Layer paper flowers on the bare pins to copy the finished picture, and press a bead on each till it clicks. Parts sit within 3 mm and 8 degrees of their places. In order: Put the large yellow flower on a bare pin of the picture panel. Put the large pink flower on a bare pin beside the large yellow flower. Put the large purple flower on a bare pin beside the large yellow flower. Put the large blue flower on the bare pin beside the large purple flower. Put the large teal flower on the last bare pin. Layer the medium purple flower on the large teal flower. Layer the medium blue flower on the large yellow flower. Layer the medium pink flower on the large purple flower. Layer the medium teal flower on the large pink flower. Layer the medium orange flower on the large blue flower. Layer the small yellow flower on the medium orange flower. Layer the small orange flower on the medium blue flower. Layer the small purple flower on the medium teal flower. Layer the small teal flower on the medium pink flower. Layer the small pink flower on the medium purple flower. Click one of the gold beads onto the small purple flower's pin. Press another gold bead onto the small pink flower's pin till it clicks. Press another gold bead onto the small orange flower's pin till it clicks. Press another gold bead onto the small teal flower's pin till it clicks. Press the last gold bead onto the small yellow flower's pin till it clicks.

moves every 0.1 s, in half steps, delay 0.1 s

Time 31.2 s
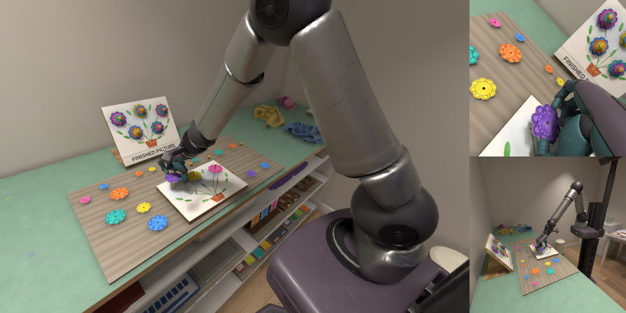C534 R458620387500600500417500556029t515517607i516578607m506544569r490541561l479540555e515498332

hold
hold
R503510499503510499500
R501520498504518495500t501503500
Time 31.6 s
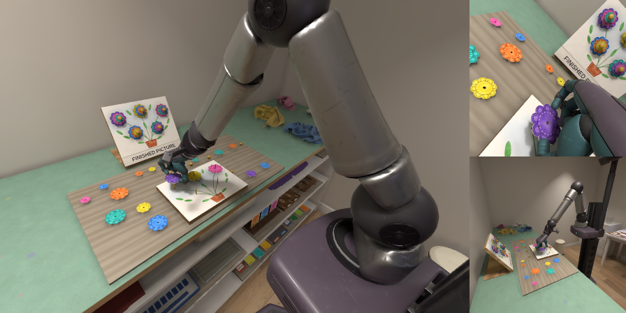C534 R458620387500600500417500556029t515517607i516578607m506544569r490541561l479540555e515498332

R501524498504518495500
R500518500
R504512502t501504498i500496500
R503510499t501503499i500497501m500500506r500499505l500499504
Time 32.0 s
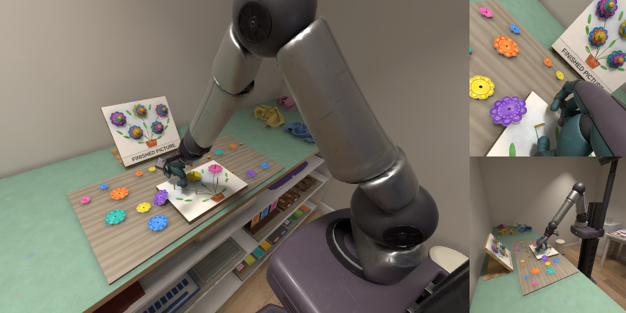C534 R458624387502600502422501563024t516520607i517573606m506544569r490541561l479540555e511501328

R503512499i500497502
R501510498t500501500i500496501
Rt500503500i500496500m500500501
Rt500504500i500495500
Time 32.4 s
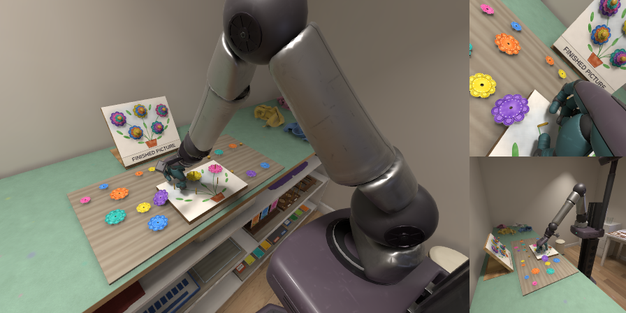C534 R457626386502600502422501563017t517523606i517568608m506544574r490540566l479539559e508503326

Ri501495500
Rt501503500i501495500
Rt501503500i501495500
Rt500503500i500495500
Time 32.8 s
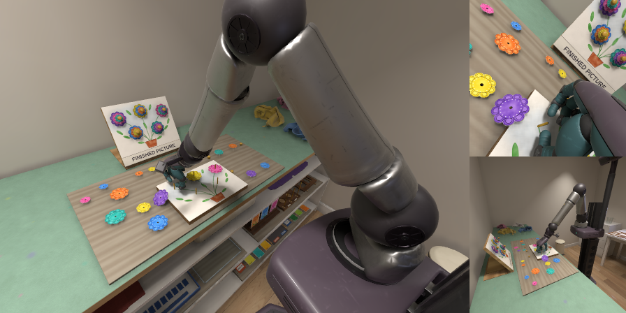C534 R458626387502600502422501563011t517527606i518563608m506544574r490540566l479539559e508503326

Rt500503500i500495500
Rt500503500i500495500
Rt500504500i500495500
Rt500504500i500495500
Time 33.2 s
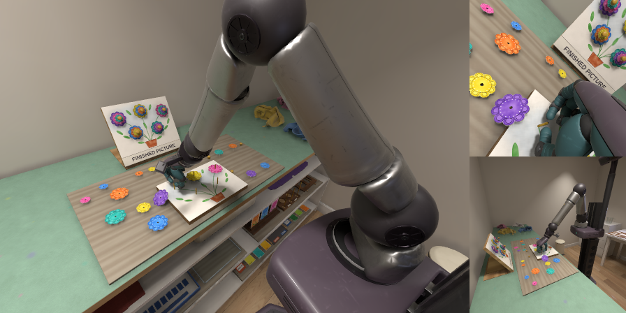C534 R458626387502600502422501563004t517531606i518557608m506543574r490540566l479539559e508503326

Rt500504500i501495500
Rt500504500i500496500
Rt500503500i500500499
R503490497499500502500t500490500i498515498
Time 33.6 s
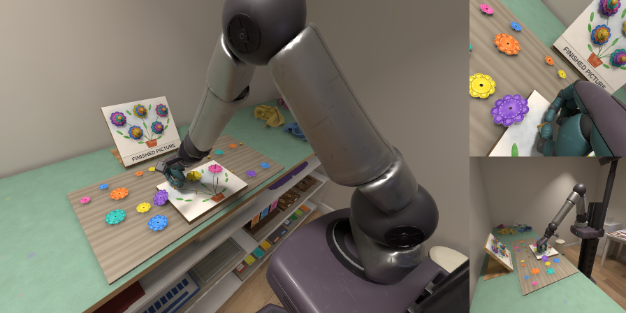C534 R457626387502600502422500563000t517536606i519554609m506543574r490540566l479539559e508503326

R503470497497500503500t499480503i497530499
R498452495496500505500t497476510i497530509
R489446484497502503500t497482510i498516510
R471454466499502502500i499505508
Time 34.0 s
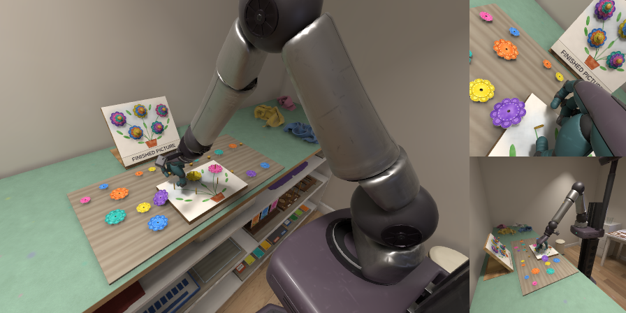C534 R457621386501600500423500563033t516516613i515584614m506544574r490540566l479539559e512499329

R451468446501504503500t499495503i500500503
R442486438502504501500
R449500443500504500500t501499500e484508487
R467508460500504500500e483510493
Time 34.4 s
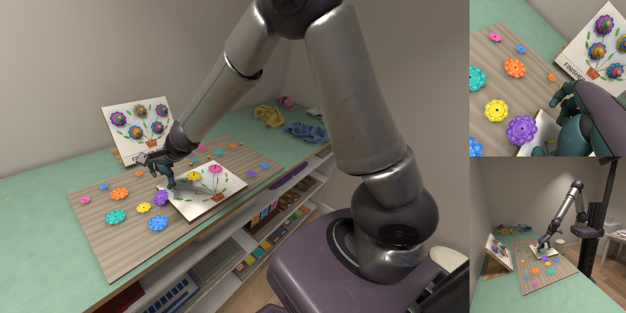C534 R448616376500600500424500565041t514508618i515586619m506544574r490540566l479539559e518496331

R485510480e482510490
R497510492e484510487
R501508498e487508490
R501508498504500495500e490508493
